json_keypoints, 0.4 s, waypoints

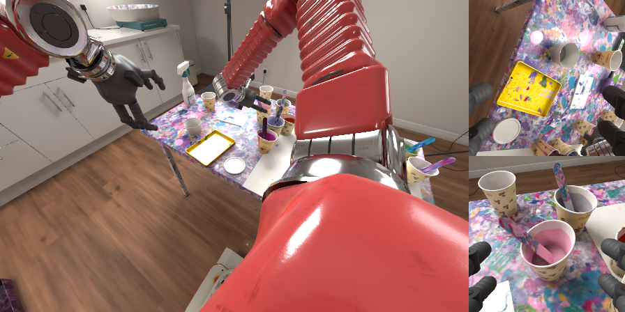R 380 -687 132, -16 -81 -56, -98 19 0, 99, tips 18 -58 147, 18 57 147, -18 58 147, -18 -58 147. L 501 -266 283, 24 -51 -83, 35 -75 56, 100, tips 18 58 147, 18 -58 147, -18 -58 147, -18 58 146. Camera 103 -66 506, 36 -56 -74, -84 -54 0
{"right": {"points": [399.1, -589.4, 199.3, 438.5, -698.5, 132.2, 321.4, -675.5, 132.3], "thumb": [18.3, -58.1, 147.2], "index": [18.4, 57.2, 147.1], "middle": [-18.4, 57.7, 146.8], "ring": [-18.4, -58.0, 146.9]}, "left": {"points": [471.7, -205.6, 382.2, 521.9, -311.1, 316.3, 479.5, -221.4, 249.3], "thumb": [18.4, 58.0, 146.8], "index": [18.4, -57.7, 146.8], "middle": [-18.4, -58.0, 146.6], "ring": [-18.4, 58.5, 146.2]}}

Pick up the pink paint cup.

{"right": {"points": [396.3, -596.1, 169.9, 432.1, -704.3, 102.7, 322.6, -683.2, 102.9], "thumb": [18.3, -53.6, 147.2], "index": [18.4, 54.7, 147.1], "middle": [-18.4, 54.2, 146.8], "ring": [-18.4, -54.5, 146.9]}, "left": {"points": [468.3, -207.6, 382.1, 519.0, -306.8, 312.5, 478.8, -227.8, 252.7], "thumb": [18.4, 50.3, 146.8], "index": [18.4, -49.6, 146.8], "middle": [-18.4, -49.2, 146.6], "ring": [-18.4, 48.5, 146.2]}}
